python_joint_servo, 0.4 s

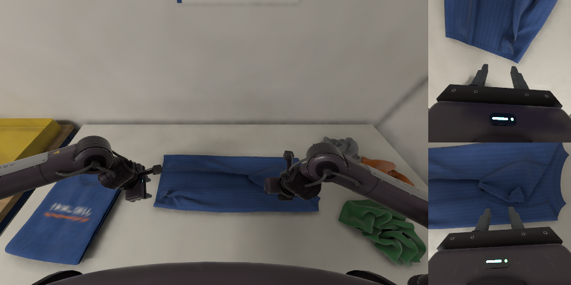R joints 37 63 -54 131 -81 -43 143, 390 -219 911, 36 0 -93, 0 -100 0, 40. L joints 71 71 -91 126 -68 -26 63, 394 251 899, 23 -2 -97, -95 -24 -22, 51. Torso joints 774. Base. Head 0 50. Camera 131 0 1481, 64 0 -77, 0 -100 0
right.servo_j([0.643, 1.101, -0.937, 2.280, -1.408, -0.743, 2.504])
right.gripper.move(0.040)
left.servo_j([1.245, 1.232, -1.592, 2.194, -1.183, -0.451, 1.105])
left.gripper.move(0.051)
torso.move(0.774)
base.move(0.000, 0.000, 0.000)
head.move(-0.001, 0.871)

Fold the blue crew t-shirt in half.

right.servo_j([0.928, 0.905, -1.206, 2.151, -1.450, -0.768, 2.647])
right.gripper.move(0.060)
left.servo_j([1.195, 1.272, -1.598, 2.267, -1.095, -0.554, 1.364])
left.gripper.move(0.059)
torso.move(0.773)
